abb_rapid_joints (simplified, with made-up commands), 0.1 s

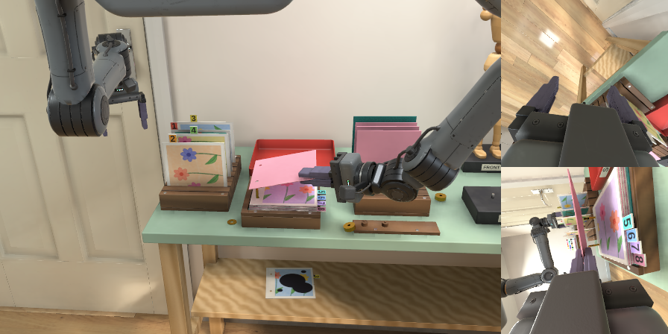R joints 1 58 -84 95 26 37 111, 206 -150 114, 41 89 -18, 1 -20 -98, 5. L joints -2 3 8 103 16 -102 7, 410 333 147, 0 0 -100, 50 -87 0, 94. Torso joints 531. Base. Camera -773 -166 599, 90 13 -43, 12 -99 -4
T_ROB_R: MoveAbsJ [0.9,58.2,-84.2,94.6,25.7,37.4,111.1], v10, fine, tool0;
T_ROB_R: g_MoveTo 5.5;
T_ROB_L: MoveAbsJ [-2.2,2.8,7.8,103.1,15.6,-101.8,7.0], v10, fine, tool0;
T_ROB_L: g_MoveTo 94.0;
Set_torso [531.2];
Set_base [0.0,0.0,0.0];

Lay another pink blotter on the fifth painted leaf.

T_ROB_R: MoveAbsJ [0.7,57.1,-84.0,92.9,25.7,38.1,111.3], v80, fine, tool0;
T_ROB_R: g_MoveTo 0.0;
